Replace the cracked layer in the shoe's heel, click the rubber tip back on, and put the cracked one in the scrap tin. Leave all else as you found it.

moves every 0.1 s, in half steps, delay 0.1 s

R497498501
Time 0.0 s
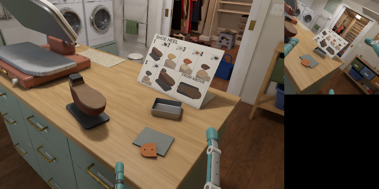C530 R515569305515507599599492486175t500404700i583548700m417548700e426612244

B503504500
B509515500
B517529500
B523541500
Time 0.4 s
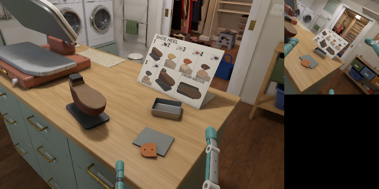C530 R514570309515507599599493486175t500404700i583548700m417548700e424612250

B526546500
B526545500
B523538500
B516525500
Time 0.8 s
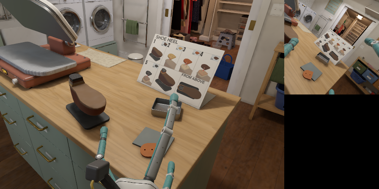C530 R503568333515508599599492486175t500404700i583548700m417548700e415612270

B507510500
hold
hold
hold
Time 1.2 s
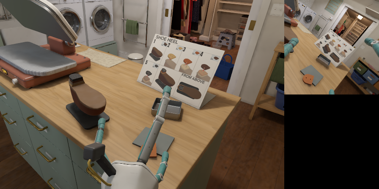C530 R504569334515507599599492486175t500404700i583548700m417548700e415612273

hold
hold
hold
hold
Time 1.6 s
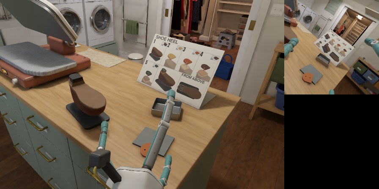C530 R504569334515507599599492486175t500404700i583548700m417548700e414612273

hold
hold
hold
hold
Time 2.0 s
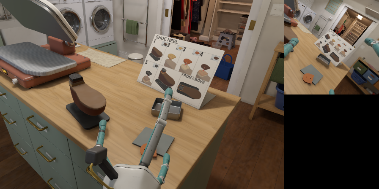C530 R503569334515507599599492486175t500404700i583548700m417548700e414612273

hold
R508498528t500502500i498499500m502499500
R516496558t500508500i493496500m507496500
R525494595496500501500t500512500i490494500m510494500
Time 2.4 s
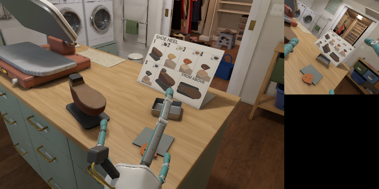C530 R504569337515507599599492486172t500407700i580546700m420546700e415612274

R529494621489500501500t500511500i490494500m510494500
R523492640477500501500t500511500i491495500m510495500
R516488649466500499500t500511500i490495500m510495500
R502486652458500499500t500511500i491495500m509495500e594452483
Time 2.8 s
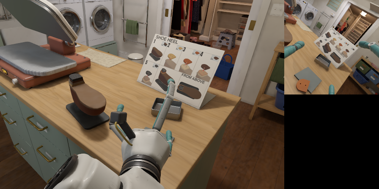C530 R509569357514517598599492487141t500423700i567539700m434539700e424610275

R489486652454500499500t500511500i491494500m509494500e609438482
R474486654451500501500t500511500i491494500m509494500
R462486652451500501500t500511500i490494500m510494500
R449488647451498501500t500511500i490495500m510495500
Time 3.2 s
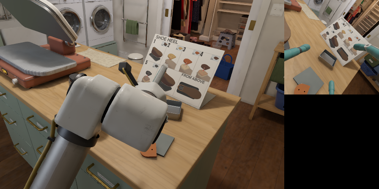C530 R507568381513542590599490491113t500438700i555531700m445531700e443599272

R436490641453498501500t500511500i490495500m510494500
R429492630456498500500t500511500i490494500m510494500
R424494620458498501500t500512500i490494500m510494500
R429496599464498501500t500512500i490494500m510494500e616320526
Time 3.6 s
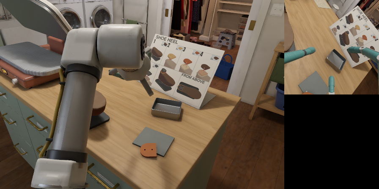C530 R496569402511563577599488495084t500452700i542524700m458524700e467574273

R440498573470500501500t500501500i499499500m501499500e585350529
R451498551478500501500t500512498i484491497m516491497e557408544
R458496543482500503500t500503500i497499500m503499500e542470563
R461496542482498503500t500504500i496498500m503498500e535518584
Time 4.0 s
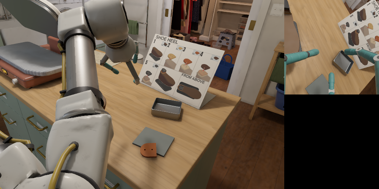C530 R488570411511574567599488497057t500464699i530517698m471517698e480555280

R454498548480498502500i503502501e534538613
R440498560476496503500e533542646
R423498571470496503500
R407498583463494502500
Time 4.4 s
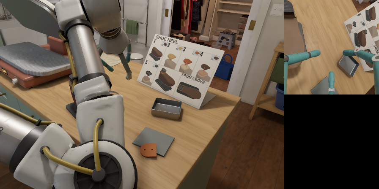C530 R480571419508581558600490500063t500462699i533519699m467519699e485562303

R392498590458494501500e527466703
R378500592455494502500e519428694
R373502588453494501500e509398680
R371506583453494503500e497384666
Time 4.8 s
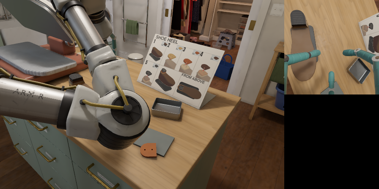C530 R463572432505593537600493505063t500462699i533519699m467519699e489555335

R368510578453494503500e483378657
R368516574452494505500e466378651
R367522569454494506500e452380642
R382528557463496504500e448394618
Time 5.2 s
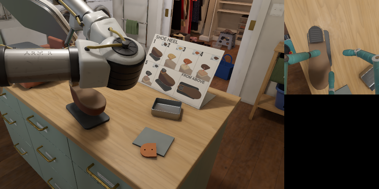C530 R442575443502599511599497510063t500462699i533519699m467519699e484535362

R406536542474498502500e458424581
R437530523e475454544
R465522509e490480518
R484510503499500502500
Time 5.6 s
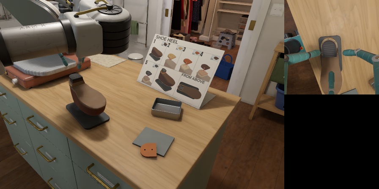C530 R430581448501600500599499511063t500462699i533519699m467519699e479525373

hold
hold
hold
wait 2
R494496500
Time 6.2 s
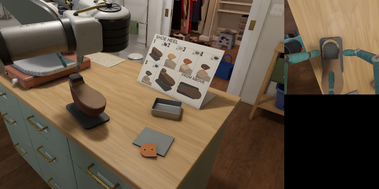C530 R430581448500600500599500511063t500462699i533519699m467519699e479525373

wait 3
R496496501
hold
hold
R494518500500494500500
